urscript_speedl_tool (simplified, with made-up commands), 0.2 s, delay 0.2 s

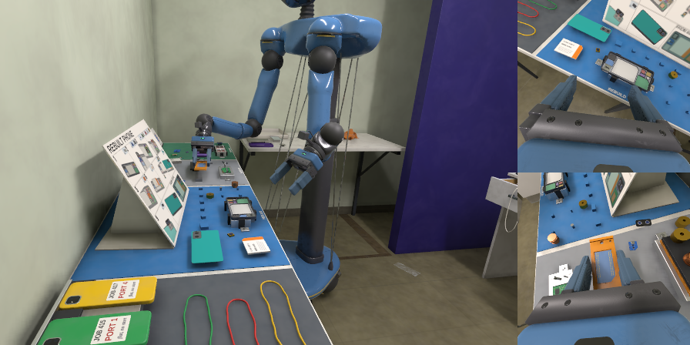R -223 371 1313, 6 65 -76, -100 0 -9, 47. L 91 320 934, -66 64 -38, -50 0 87, 94. Base. Camera 438, 1 29 96, 100 -4 0

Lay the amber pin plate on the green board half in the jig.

right: speedl(in_tool([-0.097, -0.098, -0.093, 0.14, 0.02, -0.09]), a=5)
right: rq_move(154)
left: speedl(in_tool([0.000, 0.000, 0.000, 0.00, 0.00, 0.00]), a=5)
left: rq_move(0)
set_base([0.000, 0.000, 0.00])
